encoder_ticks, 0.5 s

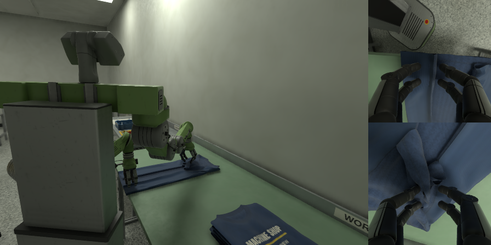R joints 9 50 17 34 141 110 67, 716 -315 863, 15 -9 -98, 37 93 -3, 35, tips 18 -26 147, 18 25 146, -18 26 146, -18 -26 147. L joints -29 -33 85 59 127 149 6, 373 -4 848, -10 -9 -99, 82 55 -14, 35, tips 18 26 146, 18 -25 146, -18 -26 146, -18 26 146. Torso joints 653. Base. Camera -600 -374 1435, 97 7 -22, 8 -100 3
2150,2613,2237,2429,3649,3299,2809,35,18,-26,147,18,25,146,-18,26,146,-18,-26,147,1714,1678,3009,2719,3497,3740,2112,35,18,26,146,18,-25,146,-18,-26,146,-18,26,146,653,0,0,2048

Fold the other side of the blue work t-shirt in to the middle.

2139,2632,2221,2418,3653,3288,2825,33,18,-25,146,18,24,146,-18,25,146,-18,-25,146,1730,1687,3012,2705,3496,3740,2096,34,18,25,146,18,-25,146,-18,-25,146,-18,25,146,653,0,0,2048
